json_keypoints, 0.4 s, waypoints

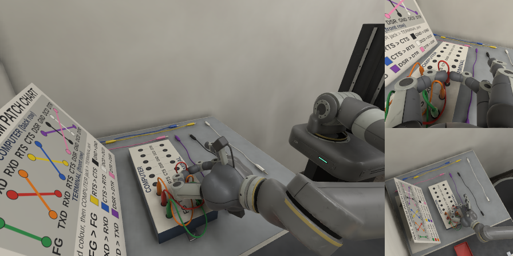R 666 120 897, 41 -84 -34, -89 -45 2, 2, tips 0 -15 159, 30 97 175, 0 11 161, -30 96 175. Base. Camera 766 480 1213, -26 -85 -46, -96 29 1
{"arm": {"points": [616.7, 221.5, 937.4, 676.4, 125.1, 896.5, 656.4, 115.1, 897.0], "thumb": [0.0, -14.9, 158.5], "index": [30.3, 96.8, 175.4], "middle": [0.0, 10.8, 160.5], "ring": [-30.3, 96.4, 175.2]}, "base": [0.0, 0.0, 0.000]}

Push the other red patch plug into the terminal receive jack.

{"arm": {"points": [616.6, 222.2, 928.7, 675.2, 125.4, 887.6, 657.4, 116.4, 888.1], "thumb": [0.0, 8.0, 142.3], "index": [30.3, 95.3, 175.6], "middle": [0.0, -24.2, 132.4], "ring": [-30.3, 95.1, 175.9]}}
